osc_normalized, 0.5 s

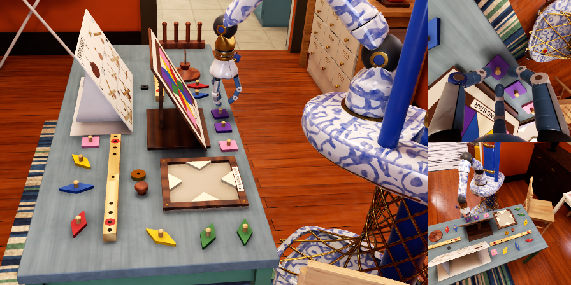R 503 101 60, -1 -1 -100, -94 35 1, 33, tips 0 -25 147, 21 12 147, -21 12 147. Base. Camera -387 1296 834, 51 -67 -54, -78 -63 4

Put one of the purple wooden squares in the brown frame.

[0.010, 0.010, -0.051, -0.001, -0.004, 0.026, 0.58, 0.000, 0.025, -0.001, -0.022, -0.013, -0.002, 0.022, -0.013, -0.002, 0.000, 0.000, 0.000]
